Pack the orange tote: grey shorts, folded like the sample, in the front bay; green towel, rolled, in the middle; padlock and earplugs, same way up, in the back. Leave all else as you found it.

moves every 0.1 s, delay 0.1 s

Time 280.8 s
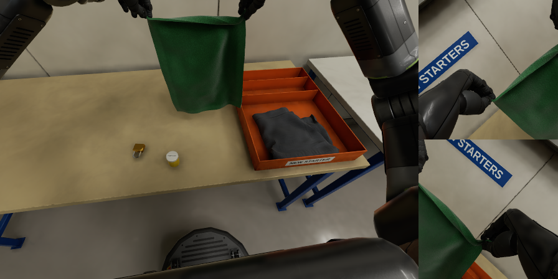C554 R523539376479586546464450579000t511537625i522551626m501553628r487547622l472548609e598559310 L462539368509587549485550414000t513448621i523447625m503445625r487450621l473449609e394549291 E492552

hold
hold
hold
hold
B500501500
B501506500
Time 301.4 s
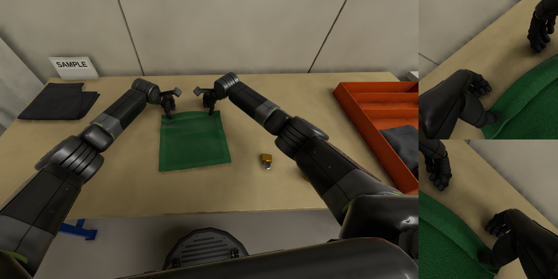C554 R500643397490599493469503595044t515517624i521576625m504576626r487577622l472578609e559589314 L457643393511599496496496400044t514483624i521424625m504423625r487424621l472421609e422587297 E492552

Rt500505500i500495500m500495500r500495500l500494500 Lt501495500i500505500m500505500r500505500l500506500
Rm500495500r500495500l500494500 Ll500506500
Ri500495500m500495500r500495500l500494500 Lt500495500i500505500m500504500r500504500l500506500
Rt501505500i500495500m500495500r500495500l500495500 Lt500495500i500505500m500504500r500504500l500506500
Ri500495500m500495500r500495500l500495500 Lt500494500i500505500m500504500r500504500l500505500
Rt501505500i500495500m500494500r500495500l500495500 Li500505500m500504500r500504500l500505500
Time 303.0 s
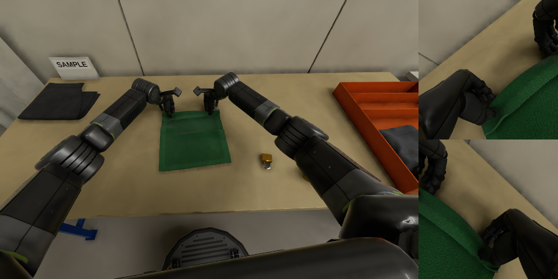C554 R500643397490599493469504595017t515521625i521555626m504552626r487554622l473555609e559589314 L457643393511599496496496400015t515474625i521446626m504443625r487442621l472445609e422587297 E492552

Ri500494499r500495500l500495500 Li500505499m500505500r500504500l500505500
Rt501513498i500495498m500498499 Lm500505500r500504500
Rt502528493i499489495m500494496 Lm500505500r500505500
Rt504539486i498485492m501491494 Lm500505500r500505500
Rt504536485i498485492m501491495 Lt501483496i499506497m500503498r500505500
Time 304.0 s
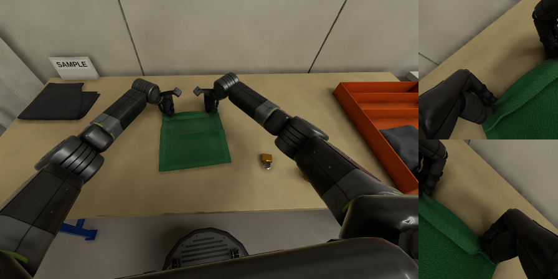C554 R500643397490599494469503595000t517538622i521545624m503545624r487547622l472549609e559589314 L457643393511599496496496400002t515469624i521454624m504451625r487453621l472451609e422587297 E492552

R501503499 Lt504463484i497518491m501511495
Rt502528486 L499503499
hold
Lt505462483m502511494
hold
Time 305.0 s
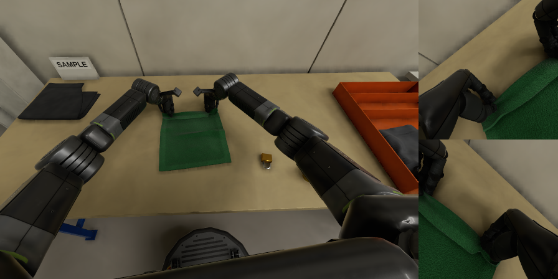C554 R500643398490599494469503595000t517539622i521546624m503546624r487547622l472549609e559589314 L457643393511599496496496400001t516468625i522453625m506451626r487453621l472451609e422587297 E492552

Lm501512494
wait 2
R501501500 L499501499
R501498502501500499500 L499499500501499500500
R502494503502500499500 L498495500503499500500
R502490503504500500500 L498491500505500501500
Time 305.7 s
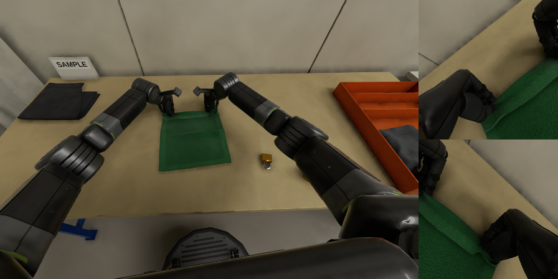C554 R500643398490599494469503595000t517539622i522546624m503546625r487547622l472549609e559589314 L457642393511599496496497400001t515468625i522453625m503452626r487453621l472451609e422587297 E492552

R502485501506500501500 L498486498507500501500
R502483499508500501500 L499483497508500501500
R502484496510500501500 L499484495510500501500
R502486494511500501500 L501485494511500502500
R502488492512500502500 L501489492511500502500
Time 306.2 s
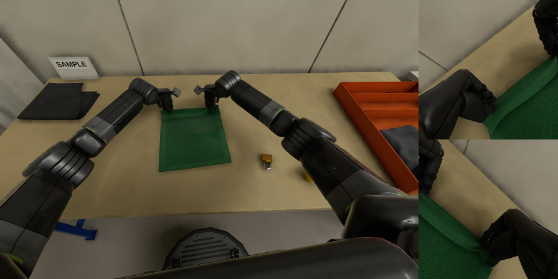C554 R500636398490599505469492595000t516540622i522547625m503546625r487547622l472549609e565590313 L456636392509599509496509400000t515467625i522452625m502452626r487453621l472451609e416589293 E492552

R501490491511500502500 L501490491511500502500
R502492490511500502500 L501493489512500501500
R502493489511500501500 L501492489512500501500
R502495488511500501500 L501495488511500502500
R502496488510500501500 L501496488510500502500
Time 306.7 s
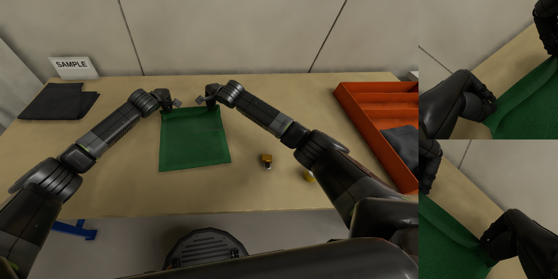C554 R501632395487596525470472591000t516540622i522547625m502546625r487547622l472549609e573596307 L457632389507596529496529404000t515467625i522452625m502451626r487453621l472451609e409595286 E492552

R501498490508500502500 L501498490508500501500
R501498492506500501500 L501497492505500500500
L500498495503500500500
R501499498501500500500
hold
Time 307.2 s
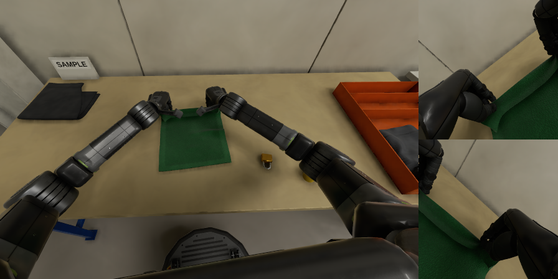C554 R501630391485592537470461587000t516540622i522547625m502546625r487547622l472549609e577601302 L457631385505592540495540409000t515467625i522452625m502451626r487453621l472451609e406600280 E492552

Rm503491495
hold
hold
R500498499502500500500e502499500 L500499499502500501500
R500498498504500501500 L501499499504500501500
R500498498507500501500 L501499498506500501500e499504495
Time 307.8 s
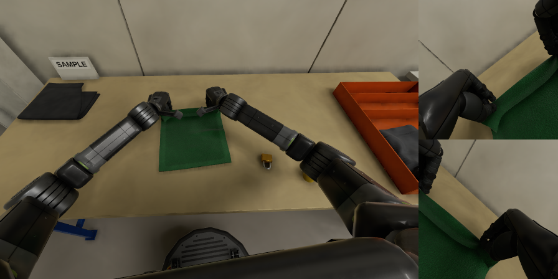C554 R501630391485591538471459586000t516540622i522547625m502546625r487547622l472549609e578601302 L457631385504591542495542409000t515467624i522452625m502451626r487453621l472451609e406600280 E492552

R500499497509500501500 L501498497508500501500
R499498496510500502500 L501499496509500501500
R499499495511500502500 L501499496510501501500
R500500495511500502500 L501500496511501502500
R500501495512500502500 L501500495512500502500
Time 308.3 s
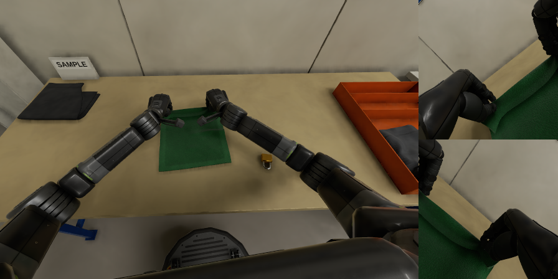C554 R501630391483583552472445578000t516540622i522547625m502546625r487547622l472549609e578606297 L458630385503584555494555417000t515467624i522452625m502451626r487453621l472451609e406605276 E492552

R501503494512500502500 L502503493512500502500
R501506492511500501500 L502505492511500501500
R501508490510501501500 L502508491510500501500
R501509489509500501500e495517479 L502509489509500501500
R502509488506500501500 L501509488506500501500
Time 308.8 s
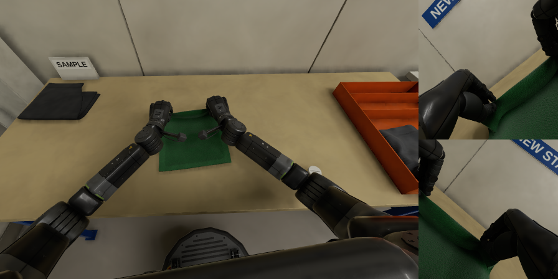C554 R501633388481572567474430567000t516540622i522547625m502546625r487547622l472549609e576616287 L458633382501572569492569428000t515466624i522452625m502451627r487453621l472451609e410614267 E492552

R502508488504500500500 L501508488504500501500
R502507488 L502506488
R502506488501500500500 L502506488502499500500e501505489
R502505489 L502506488e500504491
R502505490 L501505489e499504491
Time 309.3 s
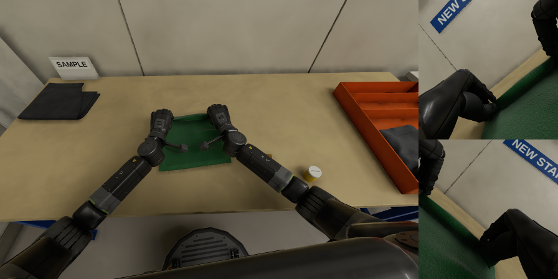C554 R502637382480568571474427563000t516540622i522547625m502546625r487547622l472549609e575621279 L459637377500568573492573432000t515466624i522452625m502451627r487453621l472451609e413620260 E492552

R501504492 L501504492e500503493
R501503493 L501502494e500502495
Le500501497
hold
hold
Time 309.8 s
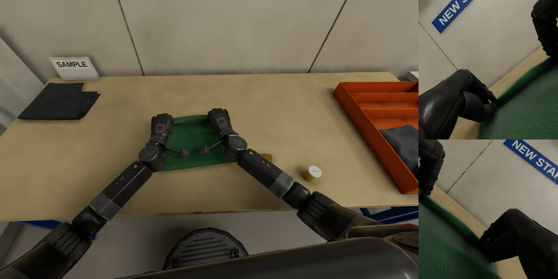C554 R503639379480568571474427563000t516540622i522547625m502546625r487547622l472549609e576623276 L460639373500568573492573432000t515466624i522452625m502451627r487453621l472451609e413621257 E492552

hold
hold
R500499499
L500500499
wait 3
R500498499t502523489i497484492m502493496r500501500l500502500 L500497499500501500500t504467485i497517492m502509494r500498500l500498500
R500497497t501510496i499497498m501502498r500508500l499507501 L500495498t502481493i499504498m502499497r500492501l499492501
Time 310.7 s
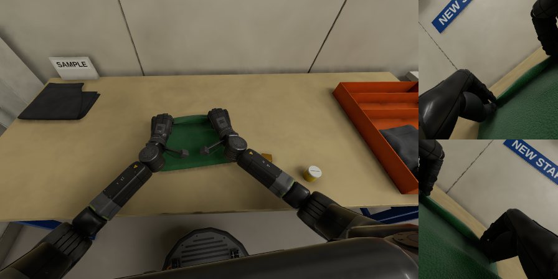C554 R503639379480568571474427563000t516540622i522547625m502546625r487547622l472549609e576623276 L459639373500568573492573432000t515466624i522452625m502451627r487453621l472451609e413621256 E492552

R501496494t499494501i500513502m500514501r500515500l499515501 L500495494t500499499i499489500m501489500r500488500l499486501
R501496491t498487502i500515501m501517500l500518501 L501496491499500500500t500506500i499484500m501486500r499482502l500485500
R502495490497500500500t498484503i499515500m502515500r501508499l501513500 L501495490496500499500t499508501i499487499m502486500r500489500
R501493491494500500500t499490502i499509499m502509500r500506500l501506499 L501493491494500499500i500489500m501491499r500493500l501494499
R501490495492500499500t500497501m501503501 L500490495492500499500t500503500i500496500m501497499l500496500
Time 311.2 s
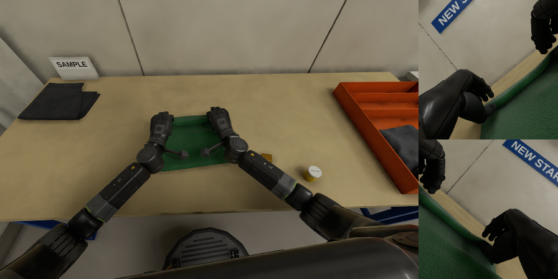C554 R503637376480569570474428564016t515531624i522562626m503562625r487561622l472566610e578622275 L460637371501570572492572431017t515469624i521438625m503437626r487436623l472436610e410620256 E492552

R500488498490500498500i500501500m500501500 L500488498490500499500i500499501
R500486503488500498500t500501500 L500486503488500498500i500501500m500501500
R499487506486500498500 L500487505486500498500
R499489509485500498500 L499489509485500498500
R498490510485500498500 L498490511485500498500
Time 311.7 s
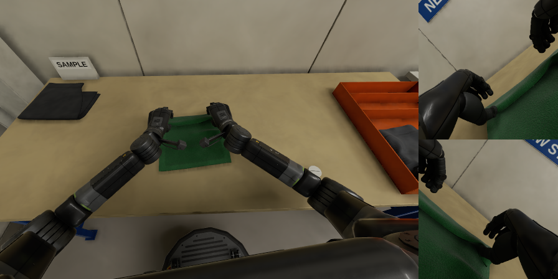C554 R503632376482581556473442576023t515528624i521566625m504566625r487565622l472568609e583615285 L460632370503582558493558419023t515472624i521434625m504434625r487434622l472432610e404613263 E492552

R498492512485500498500 L498492512485500498500
R498494513484500498500 L498494512485500498500
R498496513484500498500e492477526 L498496513484500497500
R498497513484500498500 L498497514484500497500
R498497513485500498500 L499497514484500498500
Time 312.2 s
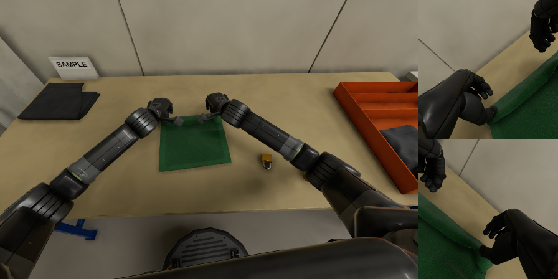C554 R502630381485594531471466589023t515528624i521566625m504566625r487565622l472568609e581604298 L459630375506594534495534406023t515472624i521434625m504435625r487434622l472432610e404603276 E492552

R498498513485500498500 L499498513485500498500
R498498513486500498500 L499498512487500498500
R498499511488500498500 L498499511488500498500
R499499508491500499500 L498499508491500499500
R500499506494500499500 L499498506494500499500
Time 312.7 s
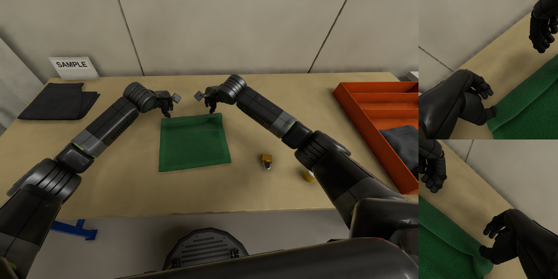C554 R501630387489599506470490595023t515528624i521566625m504566625r487565622l472568609e573595308 L458630381509599509496509401023t515472624i521434625m504435625r487434622l472432610e409594287 E492552

R500499503497500500500
R500499500
L500500499500500500500
hold
L500499499
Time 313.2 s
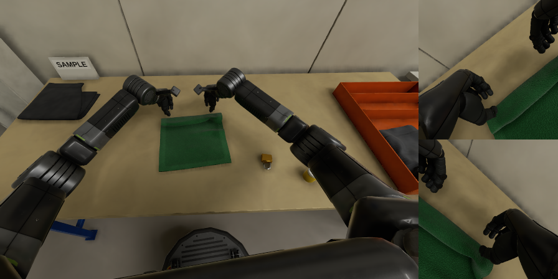C554 R501630389489599501470496595023t515528624i521566625m504566625r487565622l472568609e570593310 L458630383510599503496503400023t515472624i521434625m504435625r487434622l472432610e411592289 E492552

R500500500499500500500t500494500i500506500m500506500r500506500l500506500 L500499500499500500500t500506500i500494500m500493500r500493500l500494500
R499501502498500500500t500491500i500509500m500509500r500510500l500509500 L500501502498500500500t500509500i500491500m500491500r500491500l500491500
R498503505497500499500 L500503504497500500500
R498506507496500499500i500504500 L500506505496500499500t500504500
R498509507495499499500 L500509506496500499500
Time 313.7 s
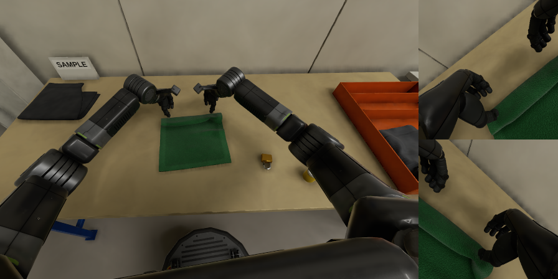C554 R501631390490599498470499595038t515521624i521573625m504573625r487574622l472575609e568593311 L458631384510599500496501400038t515479624i521427625m504427625r487426622l472424610e413591291 E492552

R499510506496499499500 L500511505496500499500
R499511504497500500500 L500512503497500500500e507497506
R500512502 L500511501
R500511500 L500510499
R500507499 L500507499
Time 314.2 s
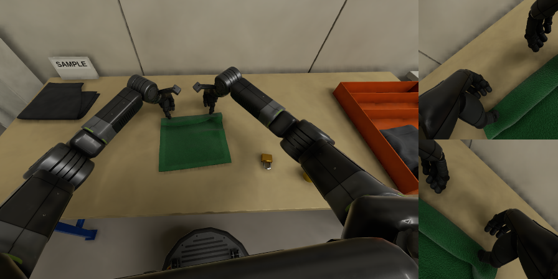C554 R500637392490599491470505595040t515519624i521574625m504575625r487575622l472576609e563591312 L458637386511599494496494400040t515481624i521426625m504426625r487425622l472423610e416590293 E492552

R501505498 L499505499
hold
hold
R500498500
hold
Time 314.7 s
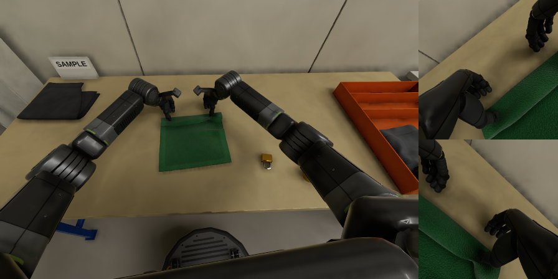C554 R501639392490599492470505595040t515519624i521574625m504575625r487575622l472576609e563592312 L458639386511599494496495400040t515481624i521426625m504426625r487425622l472423610e417591293 E492552

hold
hold
R500500498 L501500499
R500501498 L501501499
R500503499 L501502498
R500502499 L500502498
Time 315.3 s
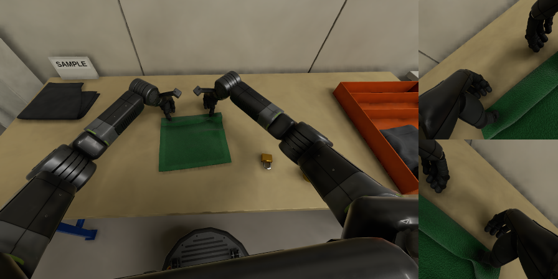C554 R501640392490599492470505595040t515519624i521574625m504575625r487575622l472576609e563592312 L458640386511599494496495400040t515481624i521426625m504426625r487425622l472423610e417591293 E492552

R499502498 L500503499
R499502498 L500503499
R500503499 L501502499
R500503499 L501502498
R500503499 L501502499
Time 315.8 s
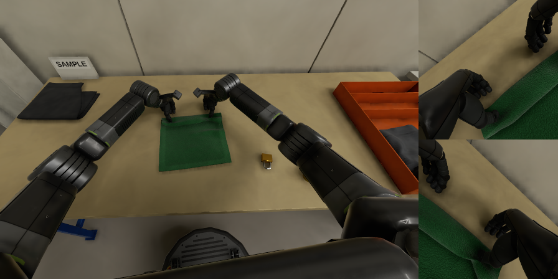C554 R500642392491599492470505595040t515519624i521574625m504575625r487575622l472576609e562593311 L458642386511599494496495400040t515481624i521426625m504426625r487425622l472423610e418592293 E492552

R500503499 L501502499
R500503499
hold
L500502499
Rt501501500 Lt501500501
hold
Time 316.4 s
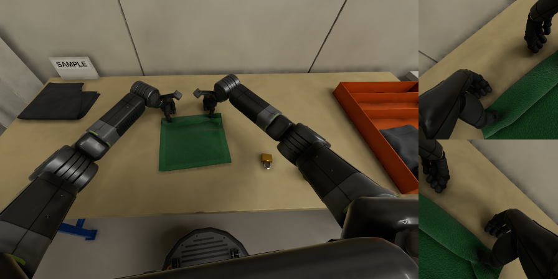C554 R500643393490599491470505595041t515519624i521574625m504575625r487575622l472576609e561593312 L458642386511599494496495400040t515481624i521426625m504426625r487425622l472423610e418592293 E492552

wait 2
Rt500505500i500495500m500496500r500494500l500495500 Lt501494500i500504500m500505500r500506500l500504500
hold
Ri500495500m500496500l500495500 Li500504500r500506500
Rt500505500i500495500m500496500r500494500l500495500 Lt500493499i500504500m500505500r500506500l500505500
Ri500495500m500496500r500494500l500495500 Lt500493499i500504500r500506500
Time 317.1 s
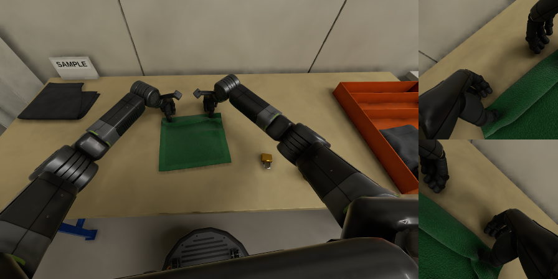C554 R500643393490599491470505595034t515521624i521569625m504571625r487569622l472571609e561593312 L458642386511599494496495400034t515478625i521430625m504430625r487432622l472427610e418592293 E492552

R500501499t500505500i500495500m500496500r500494500l500495500 Li500504500m500504500r500506500l500505500
Rt500506500i500495500m500496500r500494500l500495500 Lt500494500i500504500m500505500r500506500l500505500
Rt500506500i500495500m500496500r500494500l500495500 Li500504500r500506500l500506500
Rt500506500i500494500m500496501r500494500l501495500 Lt500499500i500504500m500505500r500506500l500506500
Rt500507500i500494500m500496501r500494500l501495500 Li500504500m500505500r500506499l500506500
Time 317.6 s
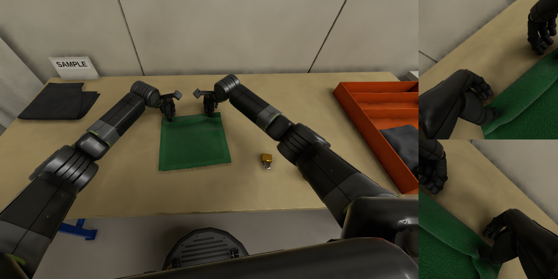C554 R500643393490599491470505595022t515525625i521561626m504564625r487560622l472563609e561593312 L458642386511599494496495400023t515475625i521436625m504437625r487441622l472435610e418592293 E492552

Rt500507499i500494500m500495500r500494500l500495500 Li500504500m500505500r500506499l500506500
Rt500508499i500494499m500494499r500494500l500495500 Li500505500m500505500r500506500l500506500
Rt500508499i500494499m500494499r500494500l500495500 Li500505500m500505500r500505500l500506500
Ri500494500m500495500r500494500l500495500 Li500505500m500505500r501505500l500506500
R500502499t500502500m500496500r501495499l500495500 Li500505500m500505500r501504500l500506500
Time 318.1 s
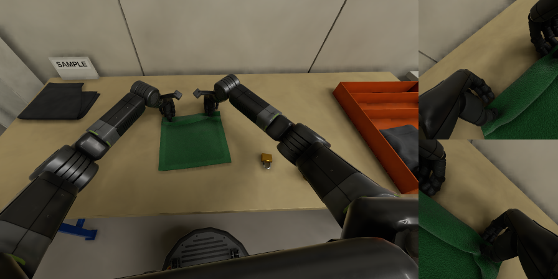C554 R500643393490599492470505595008t515532625i521553625m504557625r487551622l472556609e561593312 L458642386511599494496495400017t515476625i521443625m504445625r487450622l472444610e418592293 E492552

Ri500494499m500495500l500495500 Li500505500m500505500l500506499
Rm500495500l500495500 Li500505500m500505500
Rm500495500 Li500505500m500505500
R500503498m500495500 Li500506499
Rt500511497i499495498m500498499 Lt501488498m500502499
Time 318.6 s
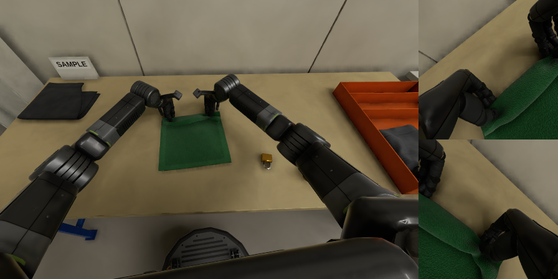C554 R500642393490599492470505595004t515531625i522550625m504550626r488547621l472549609e561593312 L458642386511599494496495400010t515476625i521449626m504452626r488453622l472451609e418592293 E492552

Rt502525492i498488495m500495497 Lt502474493i499510496m500505497
Rt504537484i497481491m501492495 L500503499t504462486i498515493m501508495
Rt504538482i497480490m501491495 Lt504463484i498517491m501509495
R501503499 Lt504464484
Rt503536482i497479490m501490495 L500502499t504464484i497518491
